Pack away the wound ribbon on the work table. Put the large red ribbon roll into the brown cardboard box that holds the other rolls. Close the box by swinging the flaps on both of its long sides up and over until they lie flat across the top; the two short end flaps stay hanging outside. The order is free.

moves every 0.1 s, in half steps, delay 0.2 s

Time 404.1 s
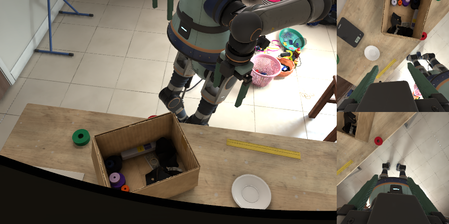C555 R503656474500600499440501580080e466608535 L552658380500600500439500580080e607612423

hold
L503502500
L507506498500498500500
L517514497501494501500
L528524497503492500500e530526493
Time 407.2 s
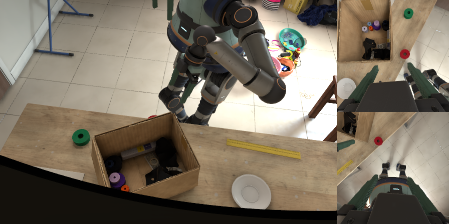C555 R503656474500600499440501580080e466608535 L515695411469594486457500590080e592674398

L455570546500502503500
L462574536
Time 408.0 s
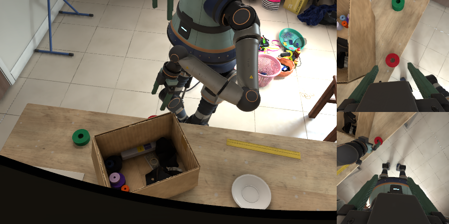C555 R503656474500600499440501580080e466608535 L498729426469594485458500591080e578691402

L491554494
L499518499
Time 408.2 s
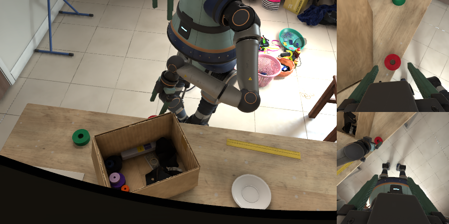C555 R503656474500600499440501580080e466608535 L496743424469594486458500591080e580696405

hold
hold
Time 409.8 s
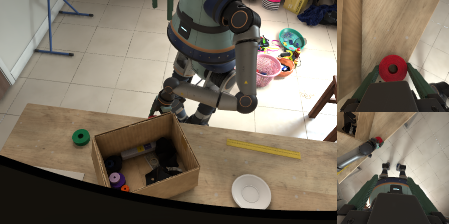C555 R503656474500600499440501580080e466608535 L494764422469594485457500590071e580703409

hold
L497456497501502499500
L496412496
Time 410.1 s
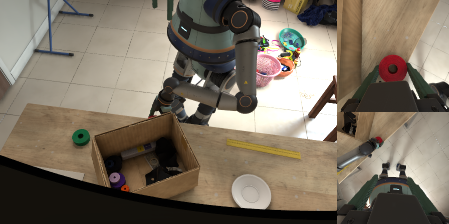C555 R503656474500600499440501580080e466608535 L494764422469594485457500590071e580703409

L490398493
L487402490500502500500
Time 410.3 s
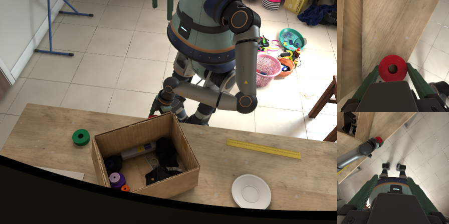C555 R503656474500600499440501580080e466608535 L494761422469594486458500591071e580702408

L484402487
L483402486
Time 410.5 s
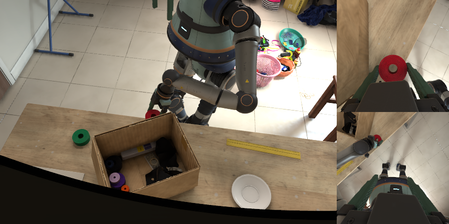C555 R503656474500600499440501580080e466608535 L493749422469594486458500591071e578698406

L483402483500502500500
L481406479
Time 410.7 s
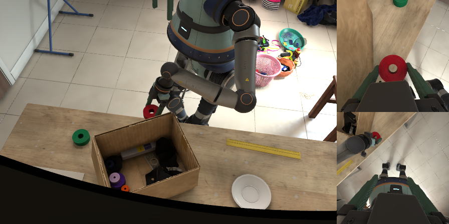C555 R503656474500600499440501580080e466608535 L491736420469594486459500591071e574693404

L481414471500502500500
L481422459
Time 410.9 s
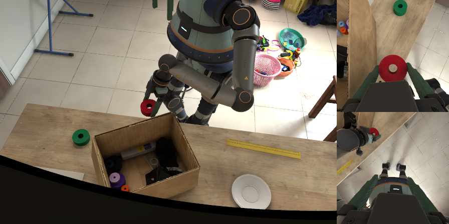C555 R503656474500600499440501580080e466608535 L489728418469594486459500591071e572691403

L481432445
L479438430500502500500
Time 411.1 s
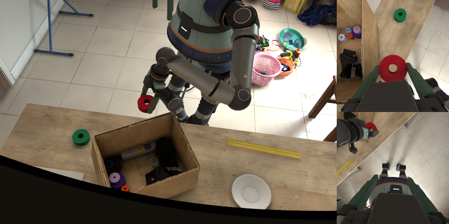C555 R503656474500600499440501580080e466608535 L487716414469594487460500592071e568685401

L479452418
L479468413499502501500
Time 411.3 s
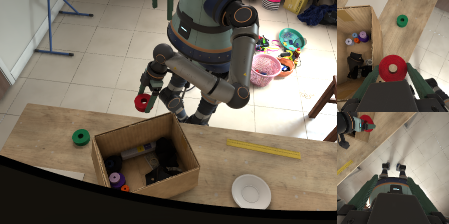C555 R503656474500600499440501580080e466608535 L485710410469594487460499592071e567684401

L479484410
L479498407
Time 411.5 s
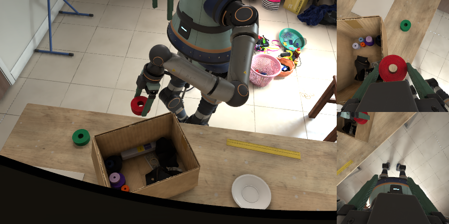C555 R503656474500600499440501580080e466608535 L483704398469594488461499592071e564679400

L478518408497500500500
L476536410497502500500
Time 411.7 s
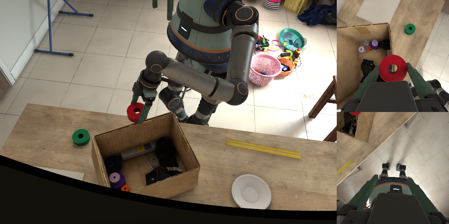C555 R503656474500600499440501580080e466608535 L481703388469594488462499592071e563677400

L476548410
L479550418
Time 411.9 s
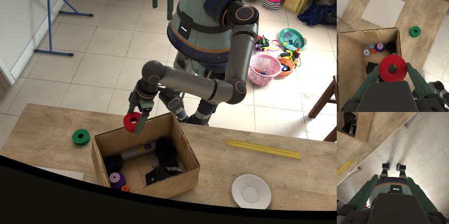C555 R503656474500600499440501580080e466608535 L479704381469594488462499593071e562677400

L488534449
hold
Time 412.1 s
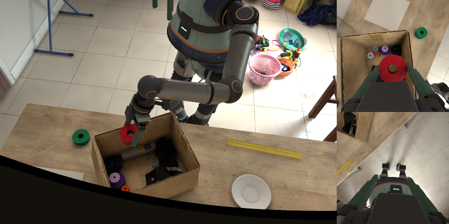C555 R503656474500600499440501580080e466608535 L476710369469594489463499593071e557676401

L499502499
hold
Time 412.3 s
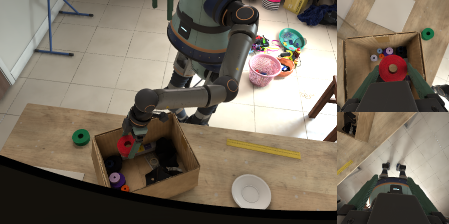C555 R503656474500600499440501580080e466608535 L475713365469594489463499593071e556676402

hold
hold
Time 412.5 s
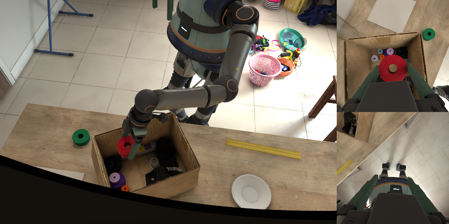C555 R503656474500600499440501580080e466608535 L475713365468594488463500593071e556676402

hold
L500540503
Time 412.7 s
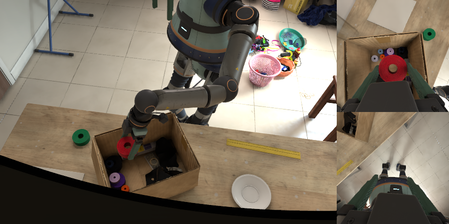C555 R503656474500600499440501580080e466608535 L475713365468594488463500593071e556677402

L500580503500502500500e514528503
L500596500e514534505
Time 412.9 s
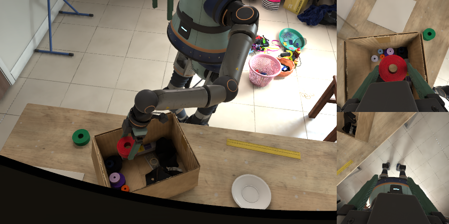C555 R503656474500600499440501580080e466608535 L475714365468594487463500593071e556677402

L501594499
L501594501
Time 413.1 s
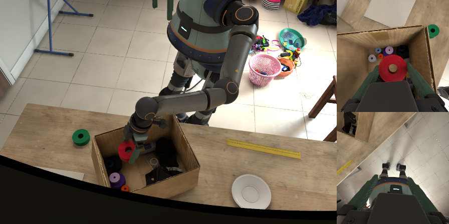C555 R503656474500600499440501580080e466608535 L475724365469594488464500593071e557680402

L500592500
L500594500
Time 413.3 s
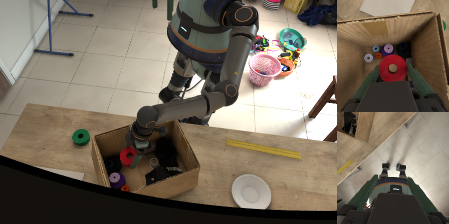C555 R503656474500600499440501580080e466608535 L475738365469594488464500593071e558686404

L500590500
L499570501
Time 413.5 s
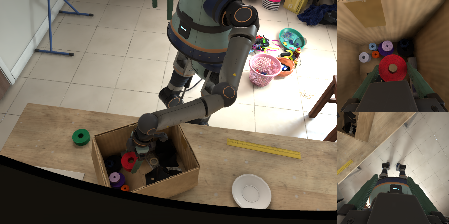C555 R503656474500600499440501580080e466608535 L475748365469594488464500593071e557690406

L500548500
L500534500
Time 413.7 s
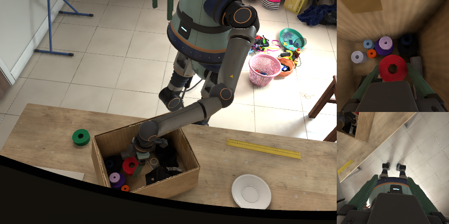C555 R503656474500600499440501580080e466608535 L475755365469594488464500593071e556692407

L501528501500500500510
L500514500
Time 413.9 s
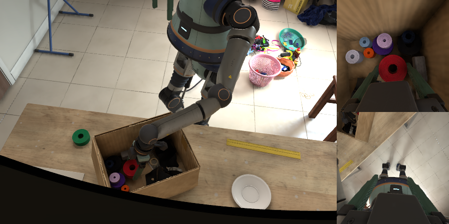C555 R503656474500600499440501580080e466608535 L475761365469594488464500593071e555694409

hold
L500500500
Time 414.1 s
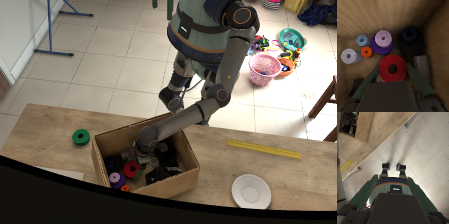C555 R503656474500600499440501580080e466608535 L475762365468594488464500593080e554695409

hold
hold
L501460499499498501500
